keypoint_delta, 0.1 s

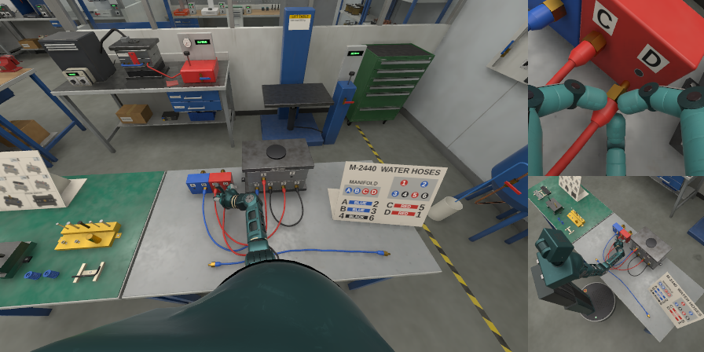R -196 765 502, -38 61 69, 92 13 38, 14, tips 0 -18 137, 9 5 136, -15 9 136. Base. Camera 819, 0 78 63, 100 0 0

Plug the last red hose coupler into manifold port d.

R500499500512503505486500494t500509494i500499501m509490491 B500500500
